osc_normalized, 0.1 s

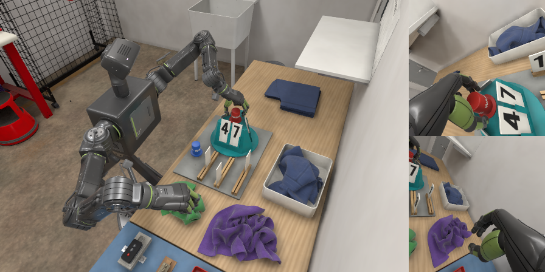R 506 -377 321, 20 16 -97, 74 62 26, 21, tips 15 29 124, 23 65 125, 6 65 125, -10 40 66, -22 40 59. L 465 219 195, 2 5 -100, -94 -35 -3, 57, tips 15 -11 124, 24 -83 126, 6 -83 126, -10 -41 65, -22 -39 58. Base. Camera 749 -730 1020, -31 64 -70, 92 40 -4

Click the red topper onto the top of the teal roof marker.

[0.000, 0.000, 0.000, 0.000, 0.000, 0.000, 0.57, 0.000, 0.000, 0.000, 0.000, 0.000, 0.000, 0.000, 0.000, 0.000, 0.000, 0.000, 0.000, 0.000, 0.000, 0.000, -0.003, -0.002, 0.050, 0.000, 0.000, 0.000, -0.18, 0.000, 0.000, 0.000, 0.000, 0.000, 0.000, 0.000, 0.000, 0.000, 0.000, 0.000, 0.000, 0.004, 0.000, 0.009, 0.000, 0.000, 0.000]
